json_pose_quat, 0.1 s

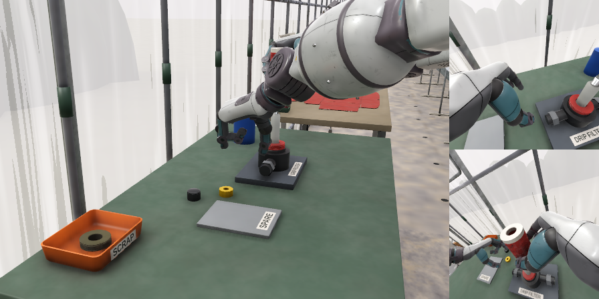R 761 6 1018, 0 79 -62, 100 0 0, 30, tips 23 24 153, 22 92 155, 8 56 79. L 806 210 876, 5 -42 -91, -100 1 -6, 48, tips 22 -11 153, 22 -105 154, 9 -54 93. Base. Camera 556 1124 1171, 29 -91 -31, -95 -31 1
{"right": {"position": [0.761, 0.006, 1.018], "rotation": [0.309, -0.636, -0.635, -0.310], "gripper": 0.030, "thumb": [0.023, 0.024, 0.153], "index": [0.022, 0.092, 0.155], "middle": [0.008, 0.056, 0.079]}, "left": {"position": [0.806, 0.210, 0.876], "rotation": [0.132, 0.684, -0.697, 0.171], "gripper": 0.048, "thumb": [0.022, -0.011, 0.153], "index": [0.022, -0.105, 0.154], "middle": [0.009, -0.054, 0.093]}, "base": [0.000, 0.000, 0.000]}

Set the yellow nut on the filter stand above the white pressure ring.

{"right": {"position": [0.761, 0.036, 1.016], "gripper": 0.015, "thumb": [0.026, 0.067, 0.139], "index": [0.029, 0.048, 0.140]}, "left": {"position": [0.825, 0.232, 0.871], "rotation": [0.087, 0.660, -0.737, 0.114], "gripper": 0.049, "middle": [0.009, -0.055, 0.093]}}
